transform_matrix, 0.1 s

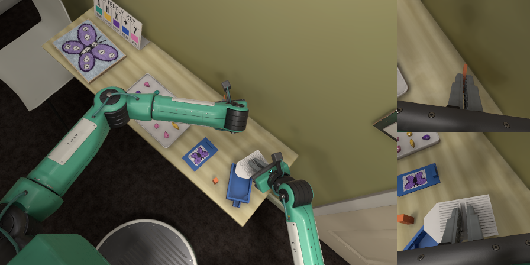R 651 -73 86, 20 67 -71, 96 -29 0, 11. L 769 150 85, 45 47 -76, 72 -69 0, 4. Base. Camera 355 -78 1006, 26 23 -94, 66 -75 0
right matrix: 0.208 0.957 0.203 0.651 0.684 -0.290 0.669 -0.073 0.699 -0.001 -0.715 0.086; gripper: 0.011
left matrix: 0.526 0.723 0.447 0.769 0.554 -0.691 0.465 0.150 0.645 0.003 -0.764 0.085; gripper: 0.004
base: 0.000 0.000 0.000

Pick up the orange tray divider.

right matrix: 0.099 0.991 0.095 0.641 0.708 -0.137 0.693 -0.072 0.700 -0.002 -0.714 0.085; gripper: 0.000
left matrix: 0.526 0.723 0.448 0.769 0.554 -0.691 0.464 0.151 0.645 0.004 -0.764 0.085; gripper: 0.000
